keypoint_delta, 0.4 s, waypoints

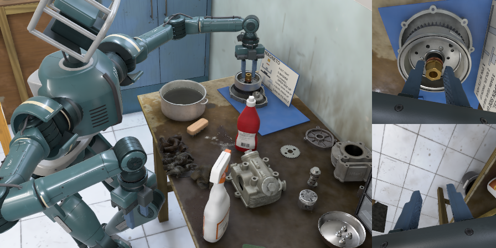R -119 823 685, 1 100 -1, 61 0 79, 40. L 260 901 1500, 2 98 -18, 99 0 12, 31. Base. Camera 1001, 0 61 79, 100 0 0

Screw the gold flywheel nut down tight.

R500500500 L502497482496504535496504533 B500500500
